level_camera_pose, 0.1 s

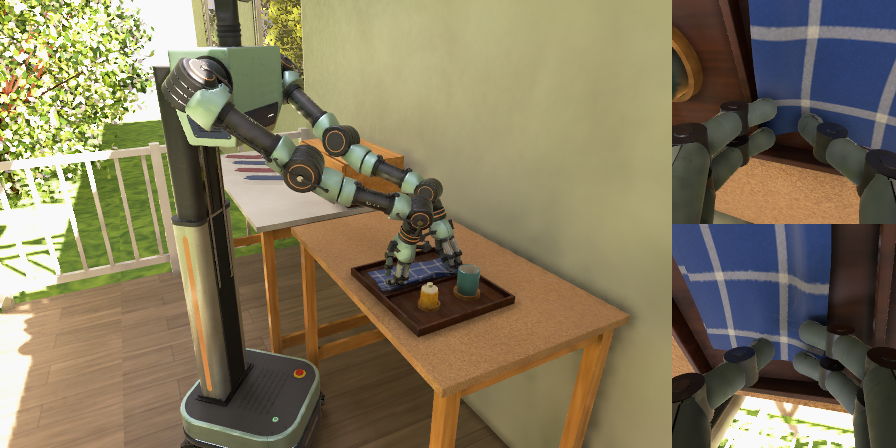R 147 638 1110, -26 93 25, 28 32 -90, 14, tips 0 -15 146, 12 19 148, -12 14 146. L 337 640 1176, 30 93 -22, -28 31 91, 15, tips 0 19 146, 12 -13 147, -12 -14 146. Base. Camera 677, -1 39 92, 100 2 0
R537659527474593525528532410014t500500500i500500500m500500500 L584660544530593478472531591015t500500500i500500500m500500500 B500500500

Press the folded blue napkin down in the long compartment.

R536652529472590532526540412023t500496500i500502499m500505500 L583652545521597485470521593025t500503499i500494500m500494500
